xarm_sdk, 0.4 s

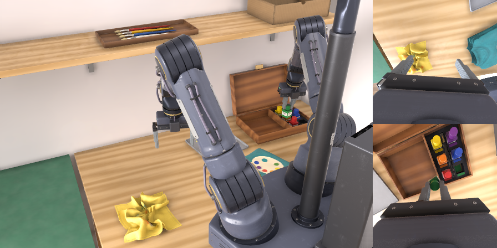R 466 -544 140, 20 -13 -97, -53 -85 0, 23. L 447 104 232, 6 -4 -100, -53 -85 0, 110. Base. Camera -443 749 962, 68 -53 -51, -63 -78 -2
right.set_servo_cartesian([466.4, -544.0, 140.0, -180.0, -13.8, -31.7])
right.set_gripper_position(178)
left.set_servo_cartesian([446.9, 103.6, 232.2, 180.0, -4.3, -32.0])
left.set_gripper_position(850)
base.move(0.0, 0.0, 0.0)

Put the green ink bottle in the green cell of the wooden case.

right.set_servo_cartesian([442.8, -641.9, 115.6, -180.0, -14.0, -45.0])
right.set_gripper_position(148)
left.set_servo_cartesian([447.0, 103.6, 232.1, 180.0, -4.2, -32.0])
base.move(-0.1, 0.0, 0.0)
